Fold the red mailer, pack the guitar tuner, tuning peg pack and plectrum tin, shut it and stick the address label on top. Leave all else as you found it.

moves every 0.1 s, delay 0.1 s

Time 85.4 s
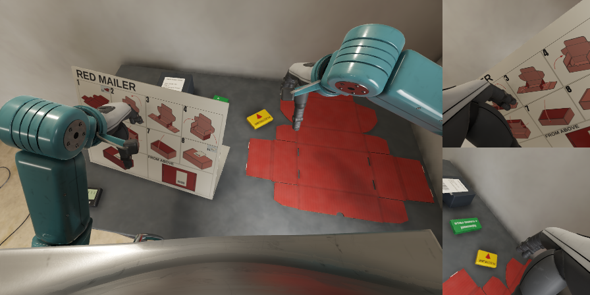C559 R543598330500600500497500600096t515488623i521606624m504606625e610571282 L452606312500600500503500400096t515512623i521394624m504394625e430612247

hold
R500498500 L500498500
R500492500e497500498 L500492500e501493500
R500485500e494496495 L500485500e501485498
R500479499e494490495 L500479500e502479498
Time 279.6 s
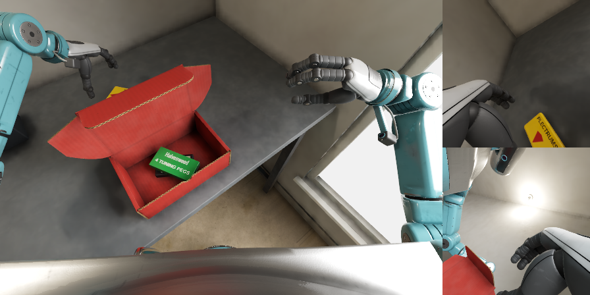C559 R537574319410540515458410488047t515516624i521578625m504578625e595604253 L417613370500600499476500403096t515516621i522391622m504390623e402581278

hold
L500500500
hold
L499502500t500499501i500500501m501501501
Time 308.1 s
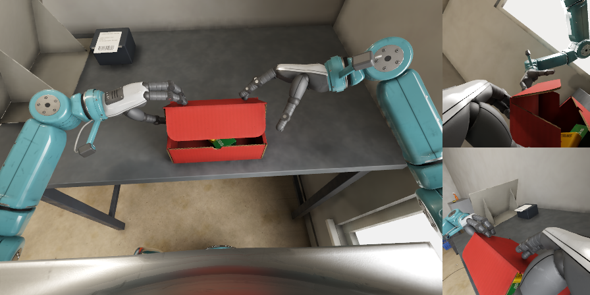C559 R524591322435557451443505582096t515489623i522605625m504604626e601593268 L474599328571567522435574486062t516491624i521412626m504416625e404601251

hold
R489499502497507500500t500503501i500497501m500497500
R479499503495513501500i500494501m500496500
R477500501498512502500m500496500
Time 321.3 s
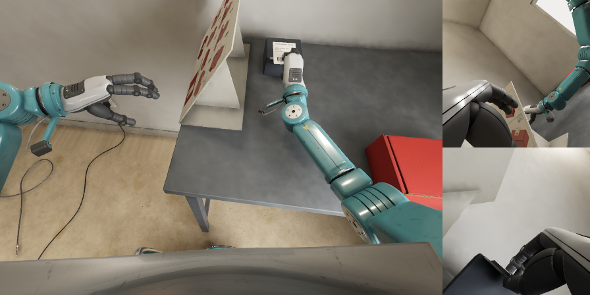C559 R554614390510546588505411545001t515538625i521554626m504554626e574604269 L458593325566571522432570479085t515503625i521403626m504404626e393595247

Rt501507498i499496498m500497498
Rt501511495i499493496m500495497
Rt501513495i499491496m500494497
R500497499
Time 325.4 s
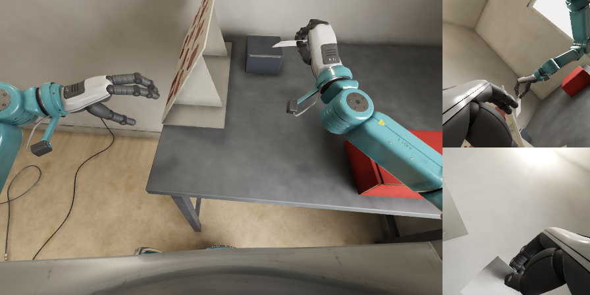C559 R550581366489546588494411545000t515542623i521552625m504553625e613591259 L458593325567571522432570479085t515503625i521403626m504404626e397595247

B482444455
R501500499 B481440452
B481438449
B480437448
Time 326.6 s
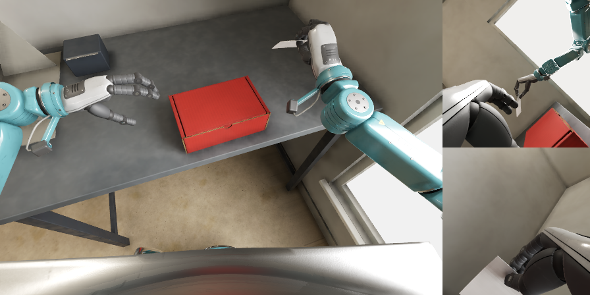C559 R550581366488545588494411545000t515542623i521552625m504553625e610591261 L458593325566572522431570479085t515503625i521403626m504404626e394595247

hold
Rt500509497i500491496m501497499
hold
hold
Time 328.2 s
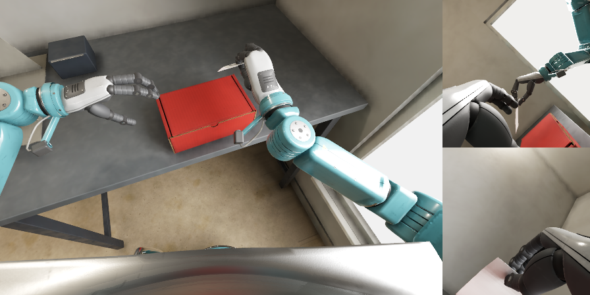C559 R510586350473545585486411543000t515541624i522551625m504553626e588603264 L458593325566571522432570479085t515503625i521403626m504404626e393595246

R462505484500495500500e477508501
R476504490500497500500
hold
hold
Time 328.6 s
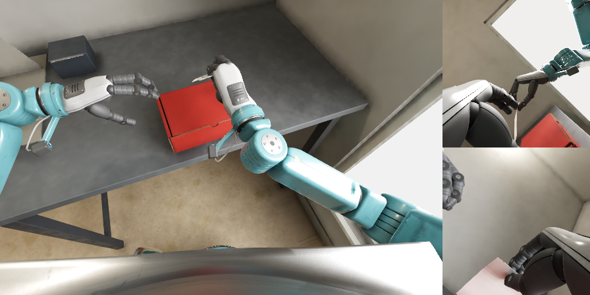C559 R497588345468545583484411542000t515541624i522551625m504553626e582605264 L458593325567571522432570479085t515503625i521403626m504404626e394595246

R501499500
R500502500 L501500502500500501500t500498500i500502500m500502500
R500514502 L510502509499499506500i500501500m500501500
R500526503 L521505518499497512500t500490501i500506501m500503500
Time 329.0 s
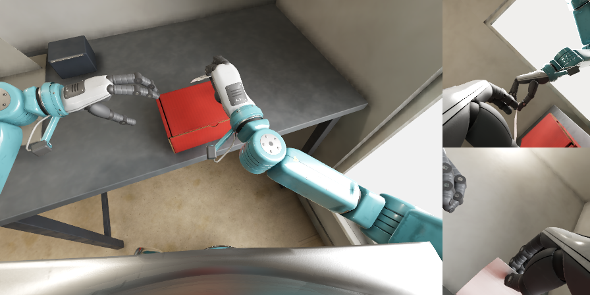C559 R497589345468545583484411542000t515541624i522551625m504553626e582605263 L459593326565572522431569479083t515502625i521404626m504404626e394594249

R501530500 L526506522499497515500t500497500i500503500m500504500
R502528495t501510496m500495497 L526506523499497515500t500494500i500506500m500507500
R503524492e504503488 L526505523499497515500t500499499i500508499m500505500
R504522490e505502490 L526505523499497515500t500496500i500509500m500506500
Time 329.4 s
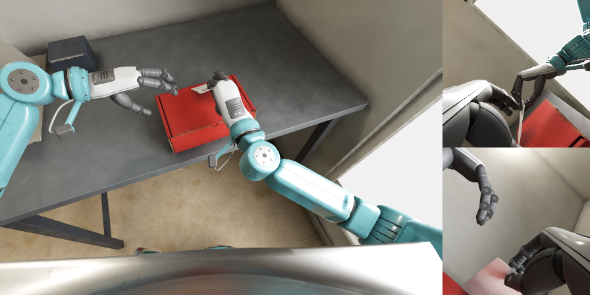C559 R498601344468545583484411542000t515541624i522551625m504553625e581608258 L469597335548585523419552475071t515496625i521410626m504410626e397591262

R504520490 L526506523499496515500t500492500i500503500m500505500
R504519491 L526507523499496515500t500494500i500505500m500507500
R503511494 L526506523499497515500t500490500
R501504497 L526506523499497515500t500490500i500506500m500507500
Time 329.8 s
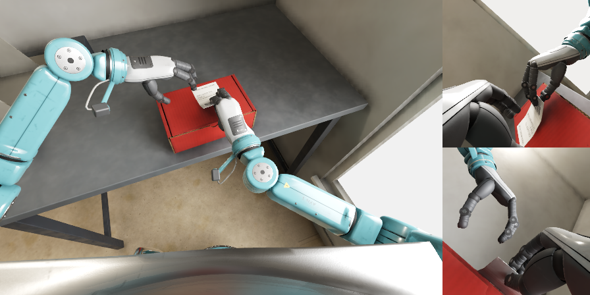C559 R499609340468545583484411542000t515541623i522551625m504553625e583609254 L479600345527594523410533470057t515489625i521417626m504417626e407586276

L527506523499497515500t500491500i500505500
L526507522499497515500t500496500i500507500m500507500
R500500500 L523511518499497513500t500497500m500506500
L519516513499498511500t500497500i500506500m500506500
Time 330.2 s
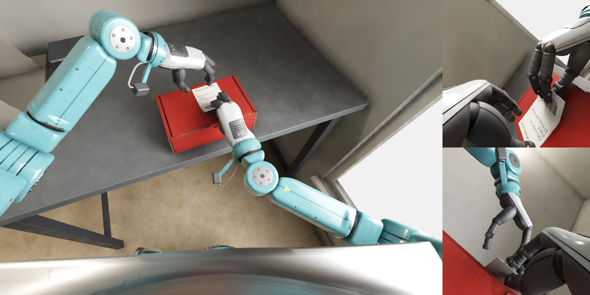C559 R499609340468545583484411542000t515541623i522551625m504552625e583609254 L489603354505598522407512466041t515480625i521424626m504424626e420580288

L512521505500499506500t500496500i500505500m500505500
L506522498t500494499i500505499m500503499
L501516496t500498500i500502500m500502500
L500507498500500500500m500501500
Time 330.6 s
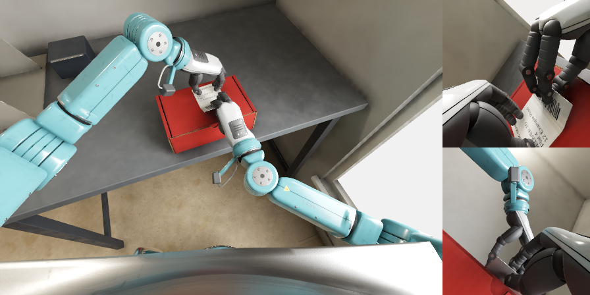C559 R499609340468545583484411542000t515541623i522551625m504552625e583609254 L493610356497598522407505464032t514477624i521431625m504430625e424582289

hold
hold
Rt502510497 Lt503499500i500499500
hold
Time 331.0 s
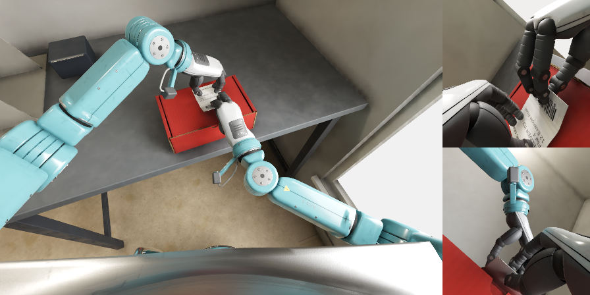C559 R499609340468545583484411542000t515541623i522552625m504552625e583609254 L493610356496598522407504464031t513477624i521431626m504430625e425581289

Lt504499500
R499500501
Lt505498500
hold
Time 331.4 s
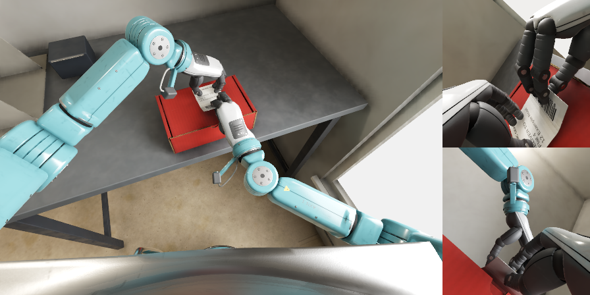C559 R499609340468545583484411542000t515541624i522552625m504552625e583609254 L493610356496598522407504464032t513477624i521430625m504430625e424581289

hold
Rt501505498i499496498m500498499 Lt505498500i501499500
Rt501500500i500499500m500499500
Rt500499500i500501500m500501500 Lt506498500
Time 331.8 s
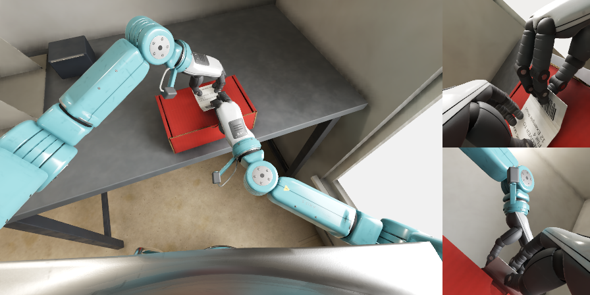C559 R499609340468545583484411542000t515541624i521552625m504553625e583609254 L493610356496598522407504464032t514477624i521430625m504430625e424581289

Rt500498500i500502500m500502500
Rt500498500i500503500m500503500
Rt500497500i500503500m500503500 Lt506498500
Rt501493500i500506500m500507500 Li499500500
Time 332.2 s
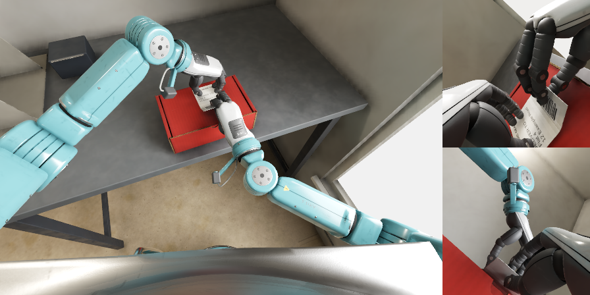C559 R499609340468545583484411542002t514538624i522555625m504555625e583609254 L493610356496598522407504464032t514477624i522430625m504430625e424581289

Rt501492500i500506500 Lt506497500
Rt501492500
hold
Rt501496501 Lt506497500i500501500
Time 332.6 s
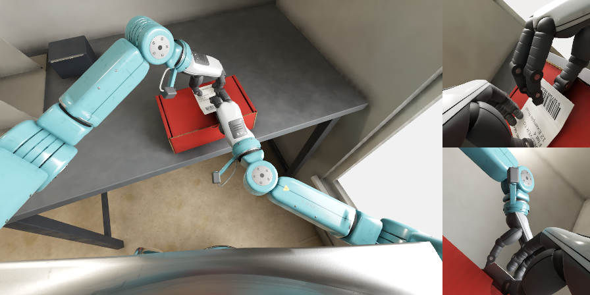C559 R499609340468545583484411542014t515531623i522561625m504561625e583609254 L493610356496598522407504464032t515476624i521430625m504430625e425581289

Rt501496501
hold
Lt507498500
Rt502497501
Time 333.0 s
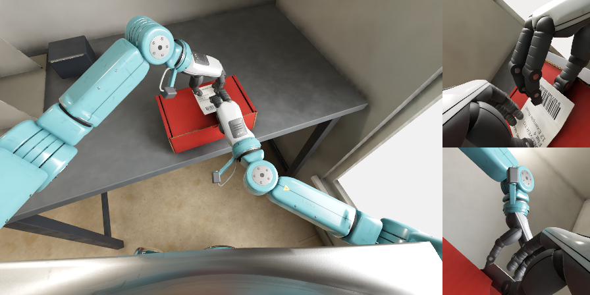C559 R499609340468545583484411542015t515531624i522561625m504561625e583609254 L493610356496598522407504464031t515476624i521430625m504430625e424581289

R501500499
R501498498
R502497495t501497501
R504498490
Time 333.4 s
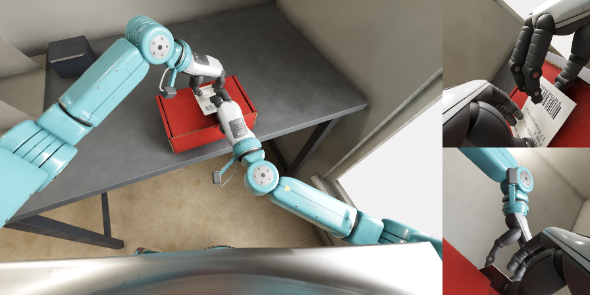C559 R500608339468545583484411542017t516529625i522561625m504561625e583609253 L493610356496598522407504464030t517476624i521430625m504430625e425581289

R505499488t501500500
R505500488t501501500 Lt501500501
R504500490t500502500 Lt498501501
Rt499503500 Lt496503502
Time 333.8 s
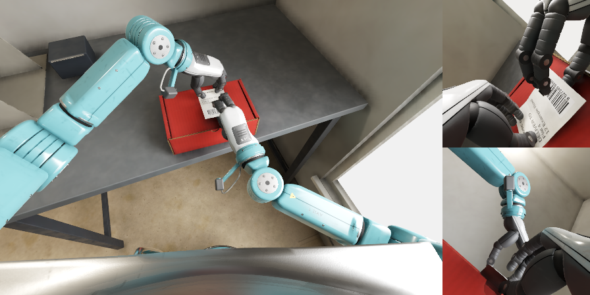C559 R501608335468545583484411542017t517529625i522561625m504561625e586609250 L494610355496598521407504464026t523471624i521430625m504430625e425581289

R501499498t498503499 Lt494505502
Lt493506501
Lt491507501
Lt491508501
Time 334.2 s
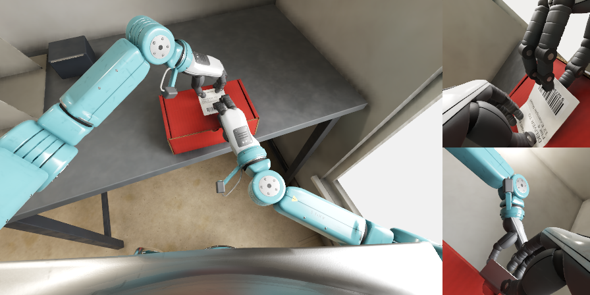C559 R501608334468545583484411542014t515532624i522561625m504561625e586609250 L494610355497598521407504464027t520472624i521430625m504430625e425581289

Lt491508501
Lt493508501
R499501502 Lt494508500
Lt496508500
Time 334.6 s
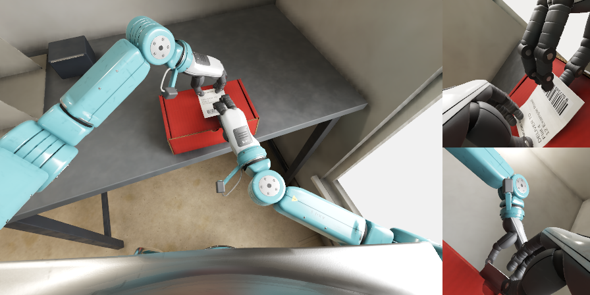C559 R501608334468545583484411542014t515532624i522561625m504561625e586609250 L494610355497598521407505464029t513475624i521430625m504430625e425582289

Lt497508500
Lt499506501
R500500500 Lt501504501i500499500
R500498500 Lt502503501
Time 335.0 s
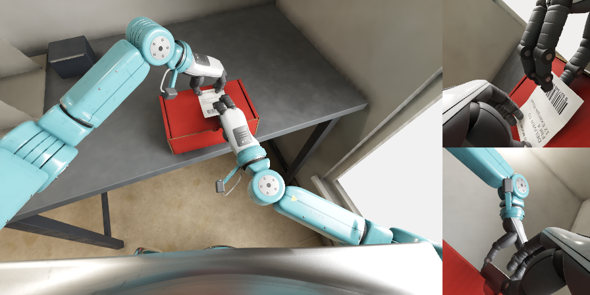C559 R501608334468545583484411542014t515532624i522561625m504561625e586609250 L494610355497598522407505464033t511478624i521430625m504430625e424582289

R500495499 Lt503503501
R503494492 Lt503503501
R507494484t500498500i499503500m500503500 Lt504503501
R518489482
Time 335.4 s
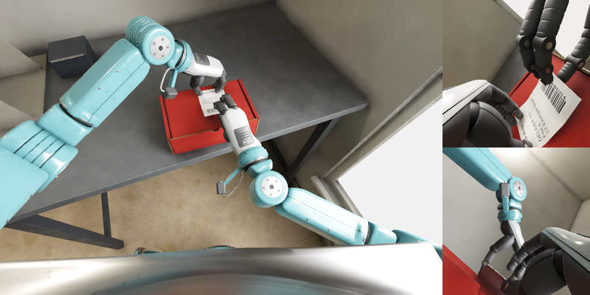C559 R503605331468545583484411542015t515532624i521561625m504562625e588609248 L494610356496598522407504464033t512478625i521430625m504430625e425581289

R528483486t500497500i500504500m500504500e531488491 Lt505503500
R534482497t500492500i500508500m500507500e534484498
R535483507t500497500i500503500m500503500e532482502 Lt506502500
R535483512t500493500i500507500m500507500e531480503
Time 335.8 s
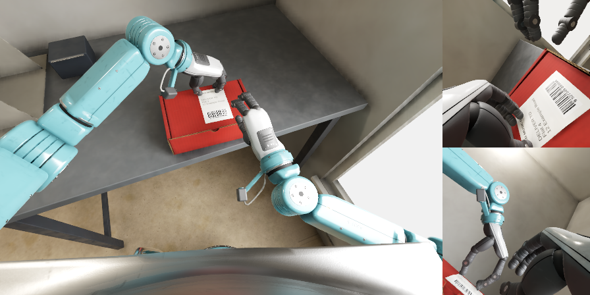C559 R516598328468545583484411542027t515526624i521568625m504568625e601603245 L494610356496598522407504464033t512478624i521430625m504430625e424581289

R535483513t500497500i500502500m500502500e530478503 Lt504498500i500501500m500501500
R535483513t500492500i500508500m500508500e529476502 Lt503494499i500504499m500502499
R535483513t500497500i500502500m500502500e528474501 Lt503492499i500505499m500503499
R535483512t500493500i500507500m500507500e527473500
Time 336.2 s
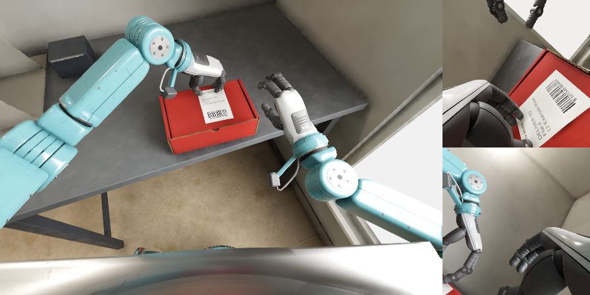C559 R531591333468545583484411542039t515520624i521574625m504574625e614592246 L493610356496598522407504464029t513476623i521433625m504432625e424581289

R533485511t500489500i500510500m500510500e524474499 Lm500501500
R520491508t500484500i500515500m500515500 Lt503501501i500496501m500497501
R507497504t500487500i500513500m500513500 Lt503502501m500497501
R501500501t500492500 Lt503503501
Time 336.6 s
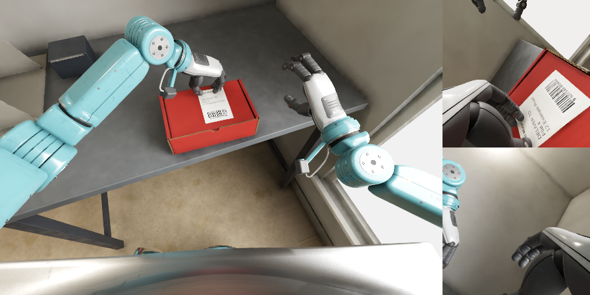C559 R540586336468545583484411542066t515506624i521587625m504588625e621585246 L493610356496598522407504464028t513475624i521432625m504431625e424581289

Lt504503501i500497501
hold
L500505498t505503502
L506500490499505499500i500498500
L512495481499509499500
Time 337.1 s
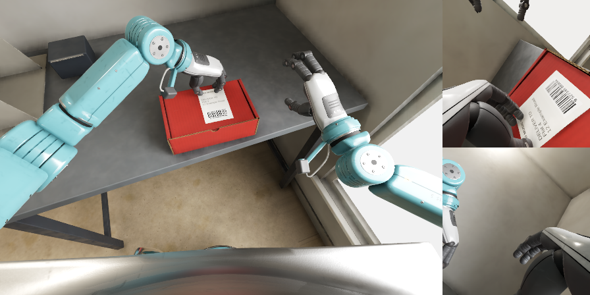C559 R540586336468545583484411542072t515503624i521591625m504591625e621585246 L494610355497598522406504465031t513476624i521430626m504430625e424582289

L514494471500507499500t505501500i500500499
L512496465500503500500t500499499i500501500
L511499463t498498499
L510502465t497499499
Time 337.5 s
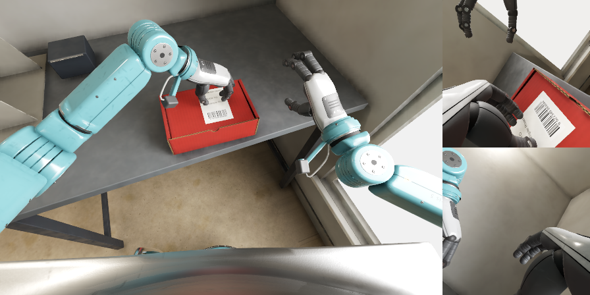C559 R540586336468545583484411542073t515503624i521591625m504591625e621585246 L499608342498598522404504473032t518477625i521430625m504430625e423585286

L507508477
L503512488
L501509496
L500505501
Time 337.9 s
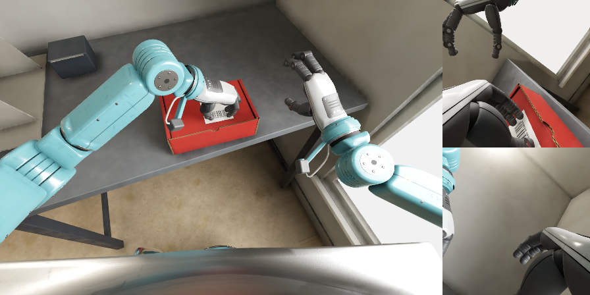C559 R540586336468545583484411542073t515503624i521591625m504591625e621585246 L502611334499598522404505473031t514477624i521430626m504430625e422588283

L497505510
L494505520
L492505526t500499501
L491505527
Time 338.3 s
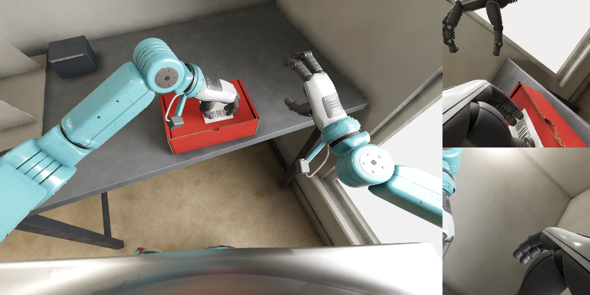C559 R540586336468545583484411542073t515503624i521591625m504591625e620585246 L501611339498598521404504473030t517476624i521430626m504430625e423586286

L491506527t498501501
L491506527t496503501
L490507528
L490507528t495505501
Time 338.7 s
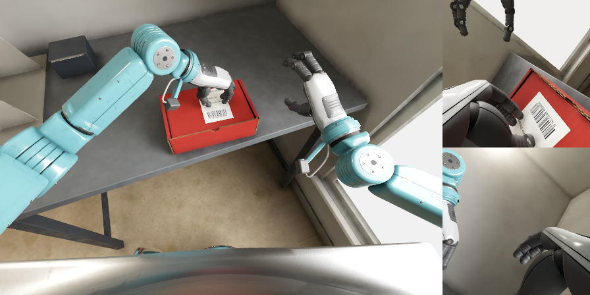C559 R540586336468545583484411542073t515503624i521591625m504591625e620585246 L498610349498598521404504473028t518473624i521430626m504430625e425582289

L490508527t494506501
L491506525t494509501i500498500m500498500
L493495517t493514501i500494500m500494500
L493482505t494510501i500498500m500498500
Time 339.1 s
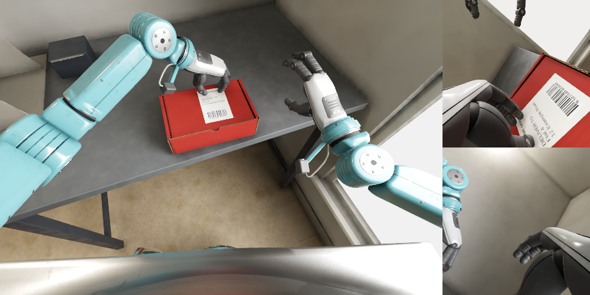C559 R540586336468545583484411542073t515503624i521591625m504591625e620585246 L495610358498598521404504473031t515475624i521429626m504429625e427578292

L487473491t498510500i500494500m500494500
L478473480t502502499
L471478475t504500499
L468481474
